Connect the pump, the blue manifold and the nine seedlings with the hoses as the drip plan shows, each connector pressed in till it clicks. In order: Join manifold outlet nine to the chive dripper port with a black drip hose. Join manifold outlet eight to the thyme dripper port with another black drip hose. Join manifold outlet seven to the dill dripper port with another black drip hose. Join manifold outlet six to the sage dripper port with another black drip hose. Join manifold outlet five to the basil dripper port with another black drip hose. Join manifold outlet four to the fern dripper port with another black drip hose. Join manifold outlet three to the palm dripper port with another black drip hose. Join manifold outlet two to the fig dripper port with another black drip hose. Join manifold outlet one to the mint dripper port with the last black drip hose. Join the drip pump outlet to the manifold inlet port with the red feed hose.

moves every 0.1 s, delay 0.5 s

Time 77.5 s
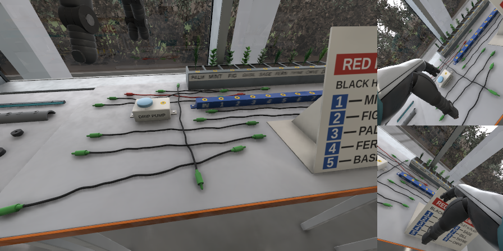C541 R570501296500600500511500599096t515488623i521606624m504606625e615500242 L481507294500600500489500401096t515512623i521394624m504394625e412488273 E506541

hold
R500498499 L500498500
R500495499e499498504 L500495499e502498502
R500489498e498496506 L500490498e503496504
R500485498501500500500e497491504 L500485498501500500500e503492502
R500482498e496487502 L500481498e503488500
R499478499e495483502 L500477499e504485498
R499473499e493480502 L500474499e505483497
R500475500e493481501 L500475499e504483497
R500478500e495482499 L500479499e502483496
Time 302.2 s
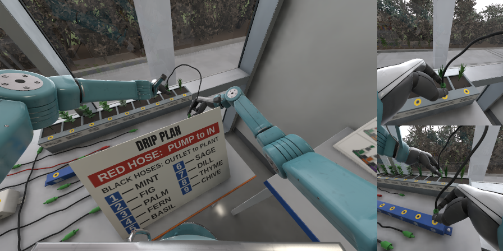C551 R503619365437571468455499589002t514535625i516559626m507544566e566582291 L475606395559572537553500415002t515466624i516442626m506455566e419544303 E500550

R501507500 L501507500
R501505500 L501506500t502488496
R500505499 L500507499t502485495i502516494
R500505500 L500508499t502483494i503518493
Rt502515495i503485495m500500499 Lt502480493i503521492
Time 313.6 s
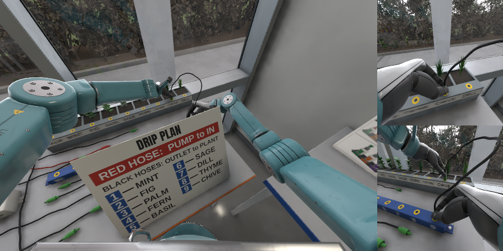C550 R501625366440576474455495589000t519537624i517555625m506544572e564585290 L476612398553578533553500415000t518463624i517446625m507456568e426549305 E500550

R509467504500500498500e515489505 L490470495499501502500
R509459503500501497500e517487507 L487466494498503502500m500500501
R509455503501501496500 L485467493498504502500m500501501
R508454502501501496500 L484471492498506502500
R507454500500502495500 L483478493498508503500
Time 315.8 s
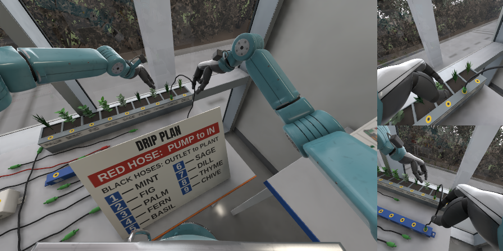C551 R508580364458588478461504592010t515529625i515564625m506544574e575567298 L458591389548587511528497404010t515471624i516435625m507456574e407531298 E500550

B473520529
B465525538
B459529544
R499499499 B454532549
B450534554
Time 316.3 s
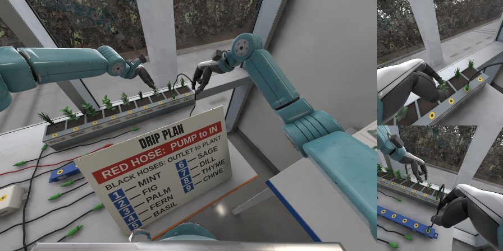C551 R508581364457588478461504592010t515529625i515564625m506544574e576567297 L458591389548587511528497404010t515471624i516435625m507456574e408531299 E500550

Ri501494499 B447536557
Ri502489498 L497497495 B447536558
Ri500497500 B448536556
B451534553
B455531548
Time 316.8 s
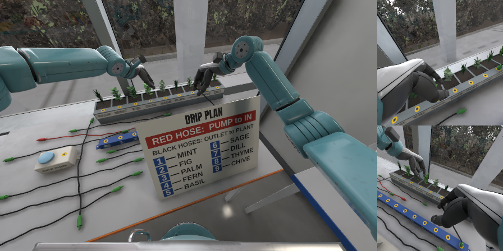C551 R510584365459588477463507593014t515529625i514573627m506544574e578567297 L458592389548587511528497404010t515471624i516435625m507456574e411531301 E500550

B460527543
B467523536
B475518527
B484512518
B493505509
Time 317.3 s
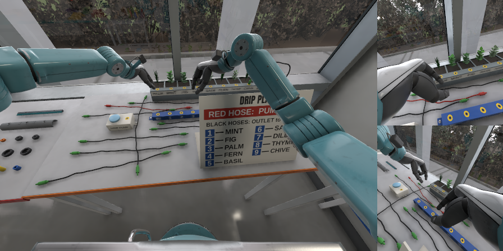C551 R508580364458588478461504592010t515529625i515564626m506543574e578567298 L458592389548587511528497404010t515471624i516435625m507456574e411531302 E500550

hold
hold
hold
hold
hold
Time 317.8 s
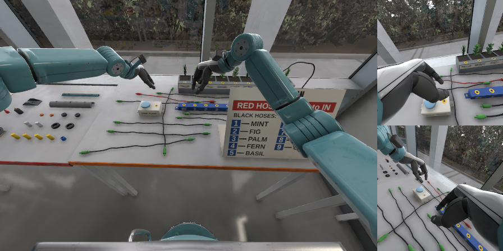C550 R508580365458588479461504592010t515529625i515564626m506543574e576567298 L458591389548587512528497404010t515471624i516435625m507456574e408531299 E500550

hold
hold
R500492497501502494500 L487505495500506504500
R501486494502504489500 L474510490499512508500
R501490493503504485500 L464513486500514510500
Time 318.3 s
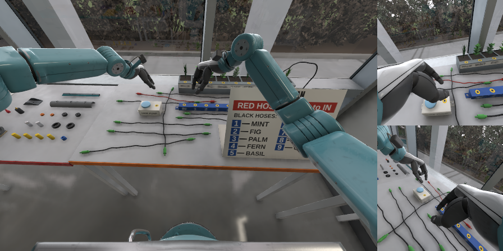C551 R508580364458588478461504592010t515529625i515564626m506543574e575567298 L458591389548587511528497404010t515471624i516435625m507456574e408531298 E500550

R501501493502504484500 L461515484501513512500
R502512493503505483500 L458518482501512514500
R503521493503505482500 L456519481501511515500e478500484
R504531494503505482500 L455519480502509516500e479496483
R504537495504505483500 L456518480502507516500
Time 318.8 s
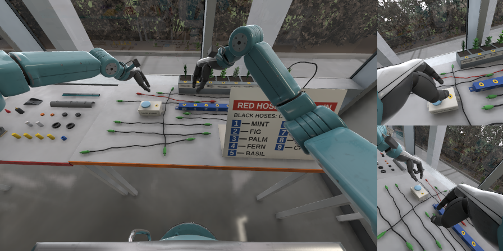C551 R509577363466592482465506593010t515529625i515564626m506543574e575565299 L451594386542590506517499402010t515471624i516435625m507456574e404533297 E500550

R504540495504505483500 L458519480502506516500
R504540494504504482500 L460520479502506517500e480506480
R504539494504504482500 L464519480503505518500e483510484
R504536494504505483500 L469518482503503518500e487507486
R504533495504505483500 L476516484502501518500
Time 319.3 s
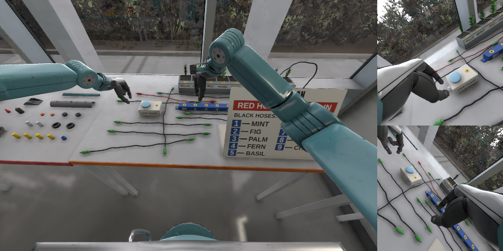C551 R511588360496599488476510597010t515529625i515564626m506543574e573563300 L427604376518598503497504400010t515471624i516435625m507456574e392534288 E500550

R504529495504504483500 L481515484502500519500
R504524494504504484500 L486513486502499519500
R504520494505504485500 L492511488502498519500
R503517494505504485500 L499510490501496518500
R504514494504504486500 L503509492501495518500
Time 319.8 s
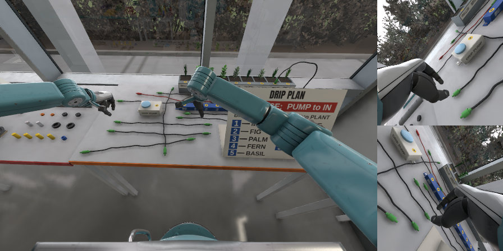C551 R515608357526596494488509599010t515529625i515564626m506543574e568569298 L407614367486599508487506401010t515471624i516435625m507456574e382537279 E500550

R504512495504504486500 L506509493501495518500e515513516
R503513495504504486500 L507511493500495518500
R502518495504504487500 L507517494499495517500
R502521496503503489500 L505520495499496514500
R502515498502501494500 L503514497500498508500
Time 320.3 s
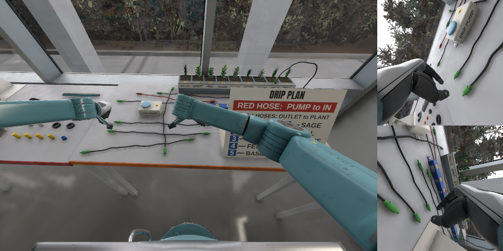C551 R518619354553585499497503600010t515529625i515564626m506543574e559573297 L400620360454588510490505401010t515471624i516435625m507456574e382540279 E500550

R501505499501500498500 L501505499500500503500
R500500500
hold
hold
hold
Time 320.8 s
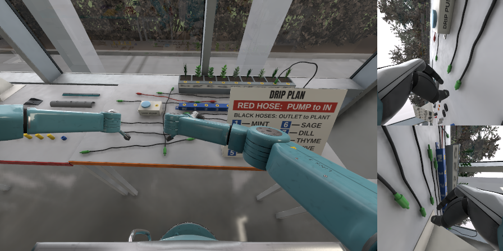C551 R520627352570571499504497600010t515529625i515564626m506543574e548576294 L403627356430572505496503400010t515471624i516435625m507456574e392548288 E500550

hold
R501500500 L501499500
hold
R501500500
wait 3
R502511499500501500500 L501512499500501500500
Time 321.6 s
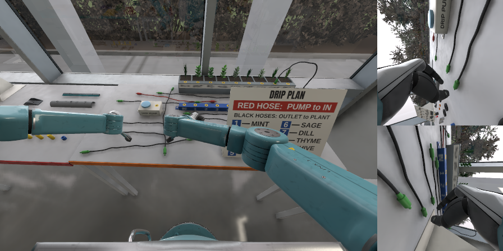C551 R520627352571571500504496600010t515529625i515564626m506543574e548576294 L403627356430571505496503400010t515471624i516435625m507456574e393549289 E500550

R504522498e496506496 L502523498500502500500
R503524498 L501524498500502500500
R501517500 L501517499
R500510500 L500510499
R499506500 L500505500
hold
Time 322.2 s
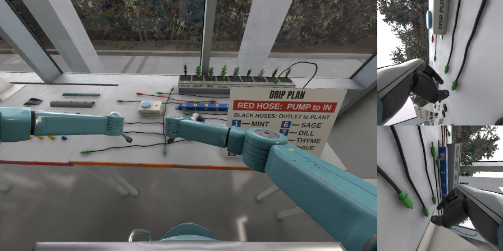C551 R521630352571571499505497600010t515529625i515564626m506543574e548577293 L403630356430571506495503400010t515471624i516435625m507456574e394550289 E500550

Rt502500500
Rt503500500 L499502500
Rt502505500i501493500 Lt502496500i500503500
hold
Rt502505500i501492499 Lt502496500
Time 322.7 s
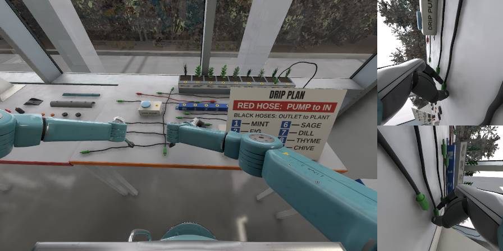C550 R521637352571571499505496600010t513529624i515564626m506543574e545579292 L404637356430571507494504400010t514471624i516435625m507456574e396555290 E500550

Rt502505500i502491499 Lt502495500i500503500
Rt501505500i501491499 Li500503500
Rt502503499i501494498 Lt502495500i500504500
Rt502509497i502489496m500500498 Lt502495500i501504500
Rt503515495i503484493m500500497 Lt502497499i500502499
Rt503516494i503483493m500500497 Lt502491497i501508497m500500498
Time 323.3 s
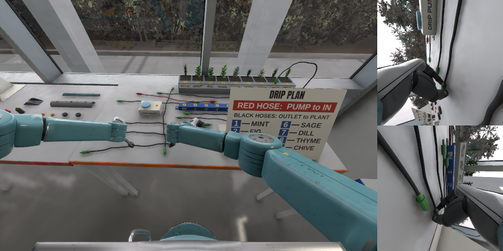C550 R521637352571571500505496600004t514533624i515560626m506543574e545579292 L403637356430571507494503400006t513468624i516438625m507457574e396555290 E500550

Rt502516494i503482493m500500497 Lt503486495i502513495m500500497
Rm500500497 Lt503485495i502514495m500500497
Rm500500497 Li503514495m500500497
Rm500500497 Lm500500497
Lm500500497
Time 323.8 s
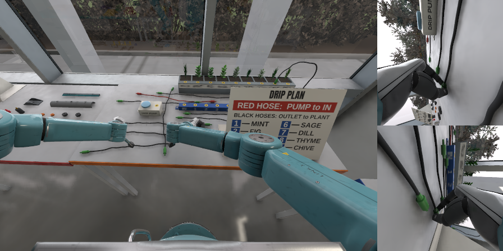C550 R521637352571571500505496600001t514534624i516558626m506544572e545579292 L403637356430571507494504400002t513466625i516440625m507457574e396555290 E500550

Rm500500497 Li502514495m500500497
R500500499t502515496i503483494m500500497 L502500500
R496489500500499502500t503513496i503484494m500500497 L508489500499501498500t502488496i501512496m500500497
R493475502502497503500i502485495m500500497 L515475500499501496500t502489496i501511496m500500497e496482501
R492468505506493504500t502509498i502490497m500501498 L522468501499502494500t502493498i501507498m500500497
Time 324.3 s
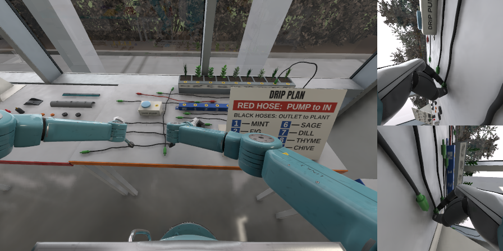C550 R521637352571571500505496600001t514535624i516558626m506544568e545579292 L403637356430571507494504400000t514464624i517441625m507456569e396555290 E500550

R494470507509489505500t501506499i501493498 L528470501498503492500t501496499i500504499m500499498
R497477508510487506500t501507498m500500501 L530477502497503491500t501496499m500499500
R500483509510486505500t501509497i501491497m500500501 L529484503497503491500t500496499
R501488509510486505500t502510497e529494504 L527489503497503492500m500500502
R502490508509485505500t501507498i501494498 L527490503498503492500
